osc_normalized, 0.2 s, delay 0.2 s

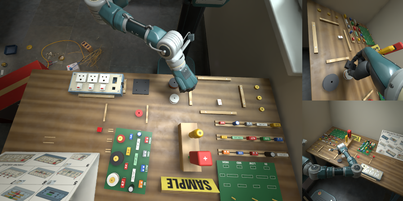R 496 -87 96, 2 1 -100, 66 75 2, 11, tips 15 29 124, 16 65 125, 7 45 63, -10 43 56, -22 42 51. Base. Camera 766 -224 667, -33 -1 -95, -6 100 1

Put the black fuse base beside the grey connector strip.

[-0.037, -0.328, -0.003, -0.003, 0.001, 0.183, 1.00, 0.000, 0.000, 0.000, 0.000, 0.000, 0.000, 0.000, 0.000, 0.000, 0.000, 0.000, 0.000, 0.000, 0.000, 0.000, 0.000, 0.000, 0.000]
